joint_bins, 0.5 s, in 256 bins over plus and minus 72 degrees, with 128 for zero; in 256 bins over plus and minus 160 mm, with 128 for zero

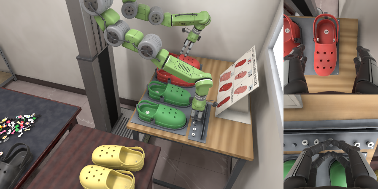R joints 0 29 34 6 23 -82 113, 603 -198 26, 0 0 -100, 1 -100 0, 0, tips 18 -7 146, 18 9 145, -18 6 146, -18 -6 146. L joints 17 -6 68 31 52 -148 -48, 424 339 142, -37 2 -93, -1 100 3, 126, tips 19 76 145, 18 -76 145, -18 -76 145, -18 76 146. Torso joints 794. Base. Camera 615 -1040 898, -28 70 -66, 94 35 -3

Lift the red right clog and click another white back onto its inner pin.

128 128 128 128 128 128 128 0 128 128 128 128 128 128 128 128 128 128 128 128 128 128 128 128 128 128 128 255 128 128 128 128 128 128 128 128 128 128 128 128 128 128 128 128
